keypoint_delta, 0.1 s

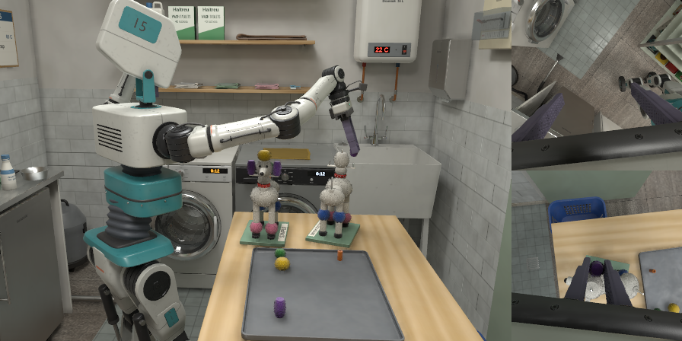R 344 321 1518, 32 94 -11, -32 0 -95, 26. L -484 184 2041, 0 100 0, 68 0 -73, 128. Base. Camera 621, 0 25 97, 100 -1 0

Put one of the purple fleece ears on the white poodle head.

R501508501497500490503500508 L500500500 B500500500
